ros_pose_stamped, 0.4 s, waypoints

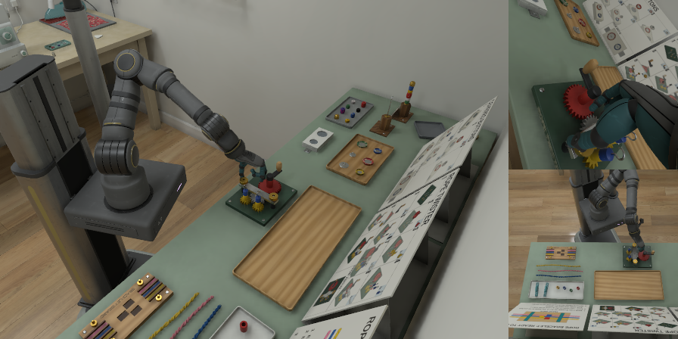R 435 112 64, 0 0 -100, 100 9 0, 34, tips 17 3 105, 13 63 105, 6 37 62. Base. Camera 629 -724 826, -17 74 -65, 97 23 0
pose: {position: {x: 0.4353, y: 0.1121, z: 0.0642}, orientation: {x: -0.673, y: -0.739, z: -0.002, w: 0.001}}
gripper: {position: 0.0340}
thumb: {thumb_x: 0.0175, thumb_y: 0.0031, thumb_z: 0.1049}
index: {index_x: 0.0130, index_y: 0.0628, index_z: 0.1052}
middle: {middle_x: 0.0055, middle_y: 0.0366, middle_z: 0.0623}
base: {forward: 0.0000, left: 0.0000, turn_left: 0.000}

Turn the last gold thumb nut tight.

pose: {position: {x: 0.4391, y: 0.0925, z: 0.0643}, orientation: {x: -0.673, y: -0.739, z: -0.003, w: -0.001}}
gripper: {position: 0.0157}
thumb: {thumb_x: 0.0162, thumb_y: 0.0219, thumb_z: 0.1037}
index: {index_x: 0.0131, index_y: 0.0629, index_z: 0.1052}
middle: {middle_x: 0.0055, middle_y: 0.0366, middle_z: 0.0624}
base: {forward: 0.0002, left: 0.0000, turn_left: 0.000}
